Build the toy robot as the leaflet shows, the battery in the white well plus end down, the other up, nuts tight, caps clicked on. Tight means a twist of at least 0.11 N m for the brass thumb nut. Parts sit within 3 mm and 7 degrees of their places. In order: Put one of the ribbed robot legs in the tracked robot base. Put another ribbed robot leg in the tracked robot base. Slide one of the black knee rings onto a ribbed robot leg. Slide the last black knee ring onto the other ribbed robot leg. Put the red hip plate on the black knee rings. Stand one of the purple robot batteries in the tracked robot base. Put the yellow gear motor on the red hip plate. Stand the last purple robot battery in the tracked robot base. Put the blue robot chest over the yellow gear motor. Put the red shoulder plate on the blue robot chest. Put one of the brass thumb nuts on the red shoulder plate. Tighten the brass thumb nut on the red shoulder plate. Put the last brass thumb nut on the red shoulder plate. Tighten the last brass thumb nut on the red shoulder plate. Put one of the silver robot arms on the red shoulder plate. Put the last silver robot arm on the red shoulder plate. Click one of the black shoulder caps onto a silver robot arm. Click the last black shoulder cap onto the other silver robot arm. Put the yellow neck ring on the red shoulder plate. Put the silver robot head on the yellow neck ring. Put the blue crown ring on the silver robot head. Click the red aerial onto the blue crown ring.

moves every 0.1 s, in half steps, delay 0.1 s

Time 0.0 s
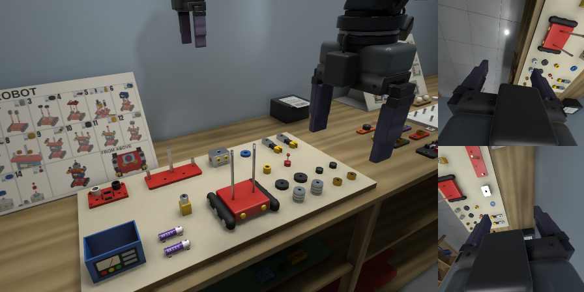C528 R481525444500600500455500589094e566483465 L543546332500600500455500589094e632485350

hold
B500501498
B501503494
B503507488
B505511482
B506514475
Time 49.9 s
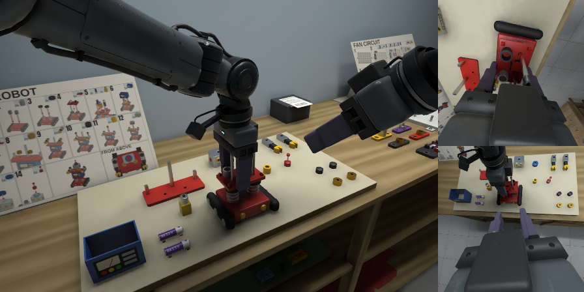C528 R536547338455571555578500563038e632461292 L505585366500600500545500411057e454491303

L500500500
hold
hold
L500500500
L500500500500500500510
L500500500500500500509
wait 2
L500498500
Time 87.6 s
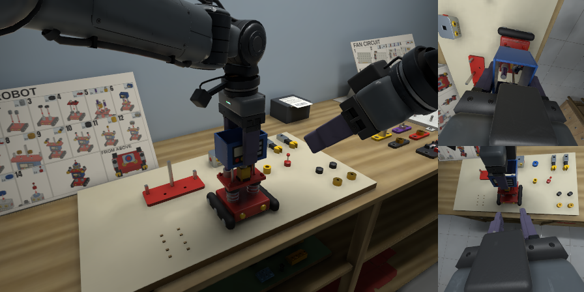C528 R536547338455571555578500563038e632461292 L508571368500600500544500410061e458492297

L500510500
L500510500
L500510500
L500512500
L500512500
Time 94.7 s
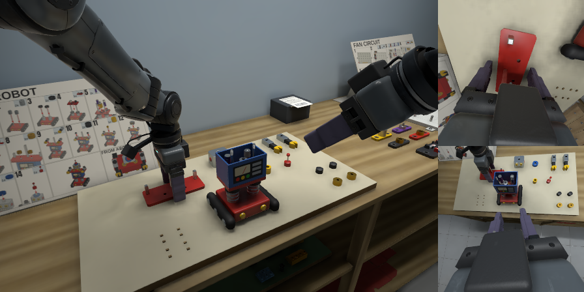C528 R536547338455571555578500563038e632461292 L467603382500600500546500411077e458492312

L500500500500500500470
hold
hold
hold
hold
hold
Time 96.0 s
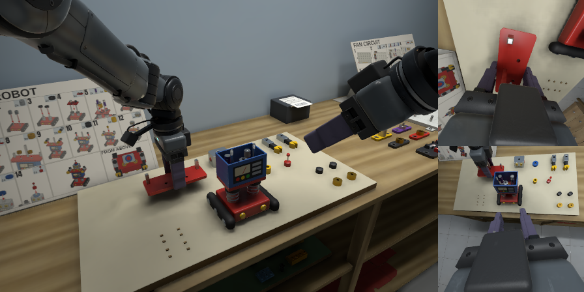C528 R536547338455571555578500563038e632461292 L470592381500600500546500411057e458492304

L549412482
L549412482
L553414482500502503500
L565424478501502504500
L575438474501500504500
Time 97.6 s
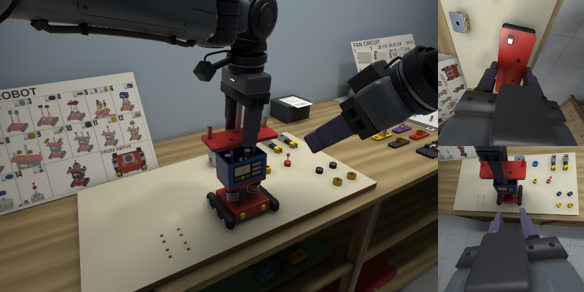C528 R536547338455571555578500563038e632461292 L508560367493600503544506411057e454491298

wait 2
L500502500
L500506500
L503508500
L503510500
L500512500
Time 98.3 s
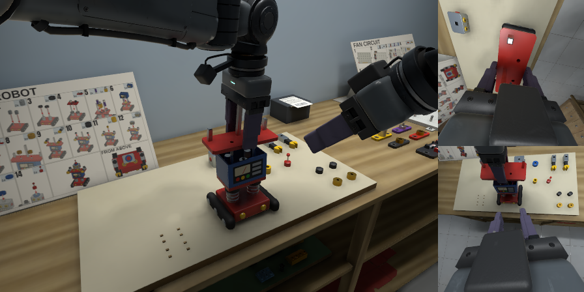C528 R536547338455571555578500563038e632461292 L508562367492600503544506411057e454491299

L500510500
L500510500
L502510499
L503510498
L502510499
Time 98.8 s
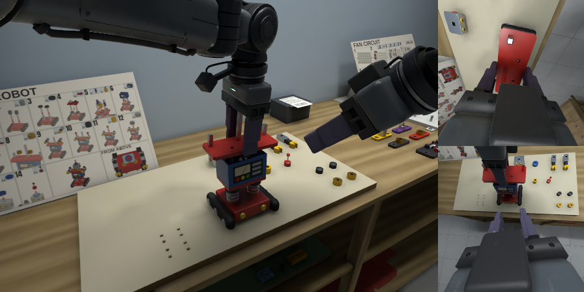C528 R536547338455571555578500563038e632461292 L508565367492600503544506411057e454491300

L503510500
L503512500499500498500
L501510502497500492500
L501508502496500488500
L500508500496500488500
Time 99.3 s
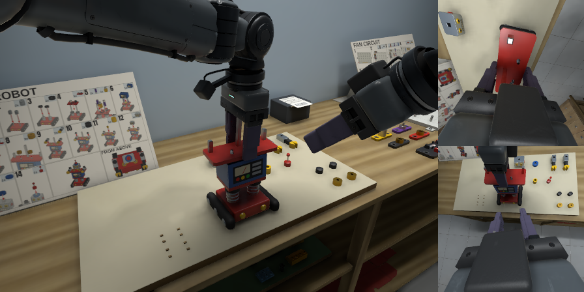C528 R536547338455571555578500563038e632461292 L508568367496600501545503410057e456491299

hold
L500502500
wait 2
L500502500500500500510
L500502500500500500509
hold
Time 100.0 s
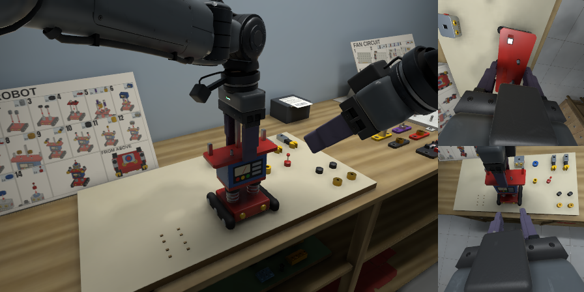C528 R536547338455571555578500563038e632461292 L508569367500600500544500410057e459492295

hold
hold
hold
R502502503499500498500 L498494501
R513516518495494493500 L498470501
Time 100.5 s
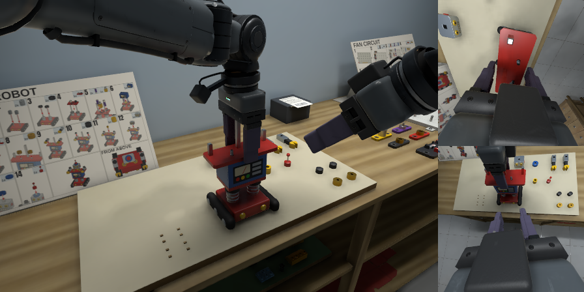C528 R536547338455571555578500563038e632461292 L508569367500600500544500410066e459492295

R523534535491488487500 L500440500
R533548550488484479500 L503416500
R538556557485482476500 L499406496503498498500
R540558560483480476500 L493418483512486489500
R540558560483480476500 L487440468522474479500
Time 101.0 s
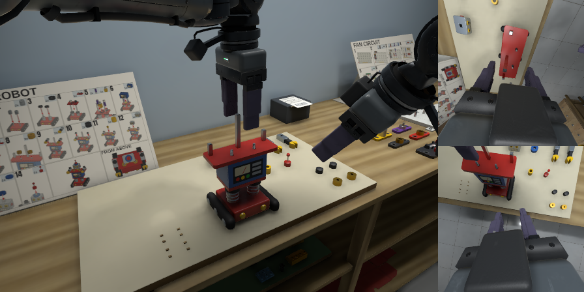C528 R544559350462583541568495573038e635466301 L508549367502600503546501411066e461491289

R542558559483480476500 L480468458531466471500
R542558559483480476500 L478488452537462466460e416428386
R543558560483480476500 L477494450539460465460e415412391
R543556560483480476500 L474496450539460465460e430404402
R544556562483480476500 L474506453540460464500
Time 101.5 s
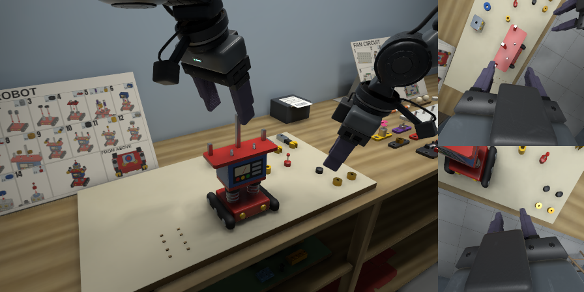C528 R556576366477595520551494586038e637474319 L502542354524590537575507434066e445475262

R546556561483480476500 L474522453539460465500
R546554561483480476500 L477552460530468474460
R541554557484480477500 L482582471522478482470
R529554544488486484500 L490598485512488489500
R516548523493492490500 L497604492505496497500
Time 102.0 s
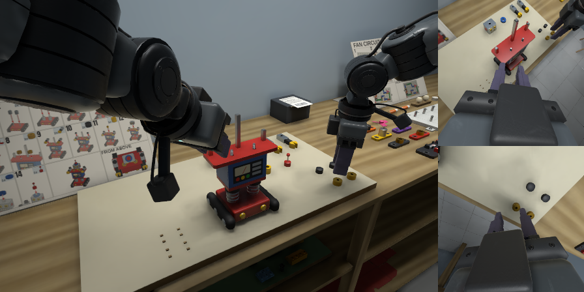C528 R568591383497600503533499594038e628483335 L497556344530568567591500459026e441461248

R507526507497496495500 L500606497
R502506503 L504606502
L507600517
L512586531
L519558543
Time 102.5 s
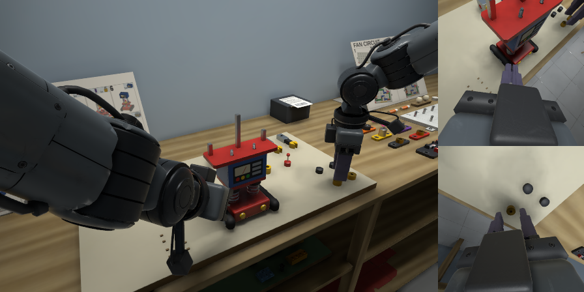C528 R570596385500600500531500595038e623485340 L497585347529567569592500460002e451476259

L520532545
L511514526
hold
hold
hold
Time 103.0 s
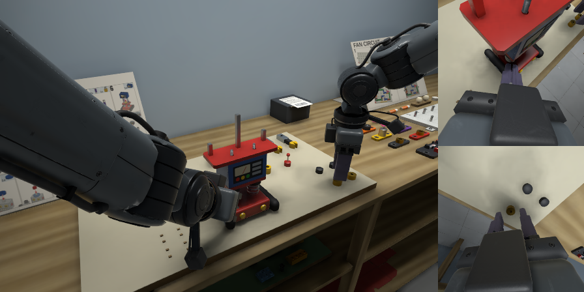C528 R570596385500600500531500595038e623485340 L501591354530567568592500460002e457483269

R500518500
R502532499
R499530498
R498520501
R500510500
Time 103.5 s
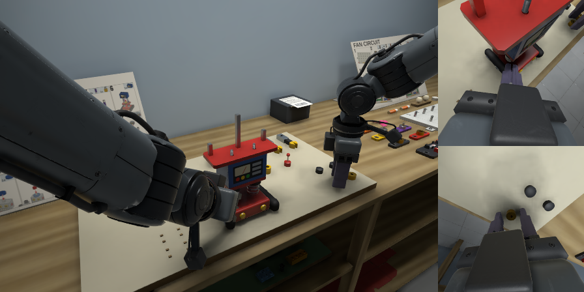C528 R570602385500600500531500595038e621486342 L501591354529567568592500460002e457482268

hold
hold
R500500500500500500474
hold
hold
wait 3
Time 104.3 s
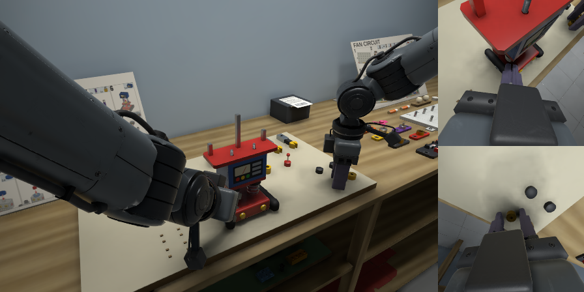C528 R570603385500600500531500595028e620487342 L501591354529567568592500460002e457482268

hold
hold
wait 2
R495476496500494500500
R487452492500484500500
R473448480500464500500 L501500502
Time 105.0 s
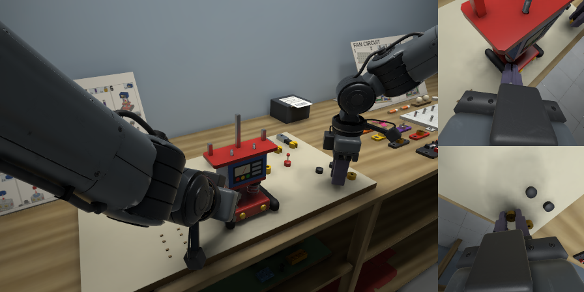C528 R569599384500600500528500596021e621486342 L501591354529567568592500460002e457482268

R455454468500446500500
R446458465500440500500 L498504501
R446460462500440500500 L499508498
R446460462500438500500 L502510499
R447462464499438498500 L500512500
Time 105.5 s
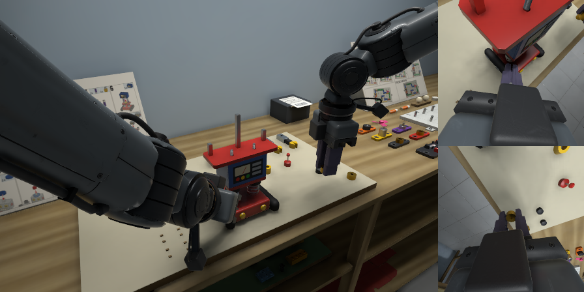C528 R556586375500600501476499597021e626484346 L501592354530567568592500460002e457483269

R446462465497438500500 L498510501
R444460463498438501500 L500508500
R447462464500438500500 L502506499
R448462466500438500500
R446460465500438500500
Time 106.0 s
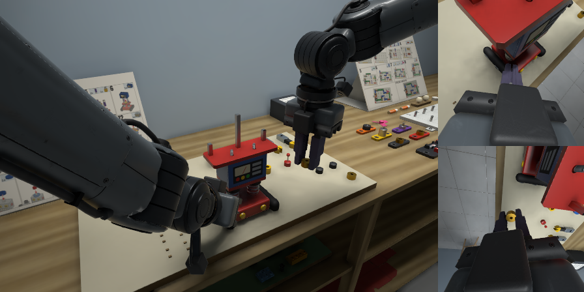C528 R541576365500600501424500565021e621485353 L501594354530567568592500460002e458484271

R447462464499438498500
R442464470499440498500
R438464478500440500500
R433466492500438500500
R427468505499438498500
